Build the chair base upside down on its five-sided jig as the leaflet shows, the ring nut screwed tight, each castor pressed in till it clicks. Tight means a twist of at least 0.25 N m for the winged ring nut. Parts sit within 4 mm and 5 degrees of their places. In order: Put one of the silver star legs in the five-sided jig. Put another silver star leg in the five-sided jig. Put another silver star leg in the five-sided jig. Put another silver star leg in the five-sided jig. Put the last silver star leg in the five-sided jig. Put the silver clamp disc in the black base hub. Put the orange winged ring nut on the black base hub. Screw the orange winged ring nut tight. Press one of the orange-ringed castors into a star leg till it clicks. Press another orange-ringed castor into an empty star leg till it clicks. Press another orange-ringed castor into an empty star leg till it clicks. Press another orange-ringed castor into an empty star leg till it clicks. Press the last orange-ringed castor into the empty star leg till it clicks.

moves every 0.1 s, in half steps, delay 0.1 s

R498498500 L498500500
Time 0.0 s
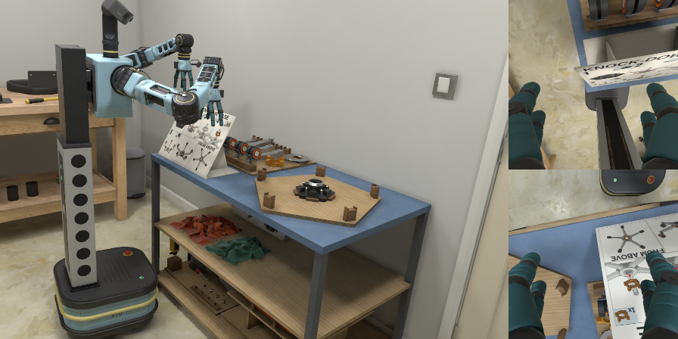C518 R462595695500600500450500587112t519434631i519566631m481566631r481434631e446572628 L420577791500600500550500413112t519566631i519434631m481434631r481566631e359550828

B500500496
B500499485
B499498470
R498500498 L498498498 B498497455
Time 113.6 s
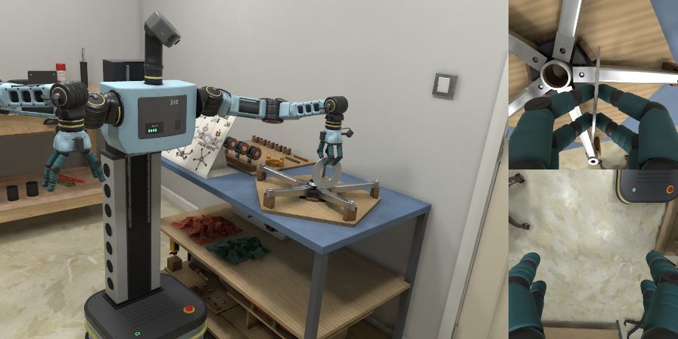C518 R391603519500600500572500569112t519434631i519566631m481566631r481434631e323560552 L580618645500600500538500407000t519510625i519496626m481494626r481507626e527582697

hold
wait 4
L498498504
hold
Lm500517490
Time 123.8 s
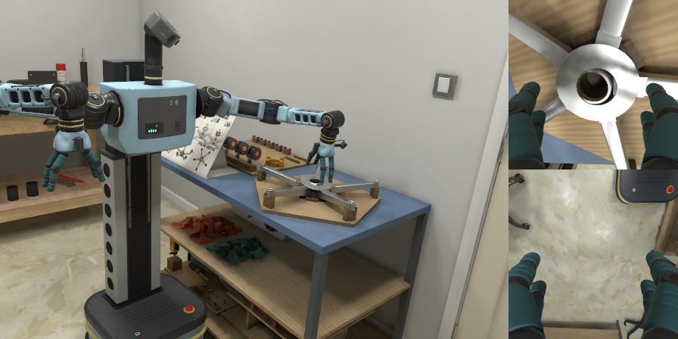C518 R391604519500600500572500569112t519434631i519566631m481566631r481434631e323561552 L575630659492597523533524409112t518566631i519434631m481434631r481566631e525584700

L501526492
L501538494
L498540498
L498536502
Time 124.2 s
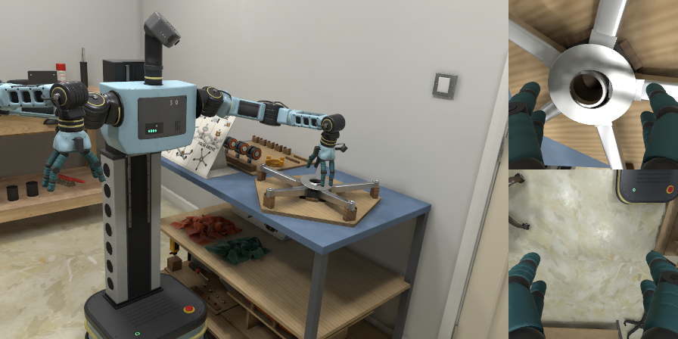C518 R391604519500600500572500569112t519434631i519566631m481566631r481434631e323561552 L575634658491597523533524409112t518566631i519434631m481434631r481566631e525585699

L497528508
L495518512
L495510514
L493504515
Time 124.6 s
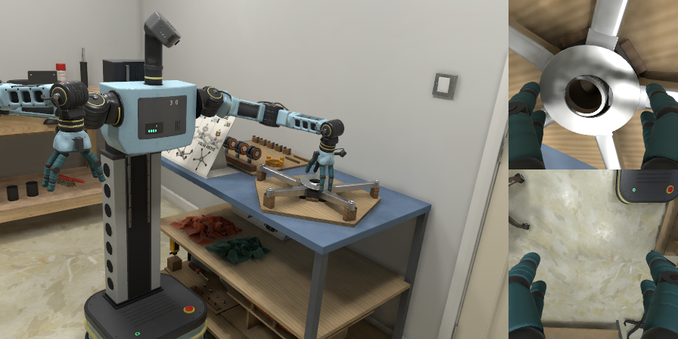C518 R391604519500600500572500569112t519434631i519566631m481566631r481434631e323561552 L575639659492597523533524409112t518566631i519434631m481434631r481566631e525586699

L495498512
L495494510
L498488504
L498480500
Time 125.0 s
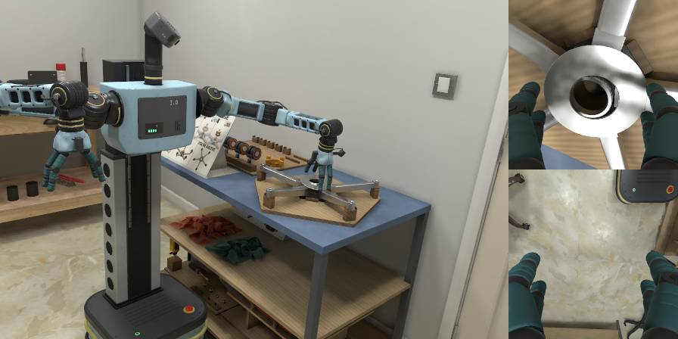C518 R390604519500600500572500569112t519434631i519566631m481566631r481434631e323561552 L574639660492597523533524409112t518566631i519434631m481434631r481566631e524585701

L500470498
L500466496
L500468498
L498476498
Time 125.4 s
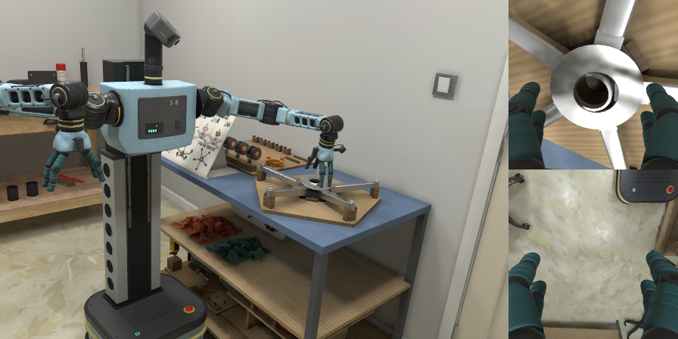C518 R391604519500600500572500569112t519434631i519566631m481566631r481434631e323561552 L575634660492597523533524409112t518566631i519434631m481434631r481566631e524585701

L498484500
hold
hold
hold
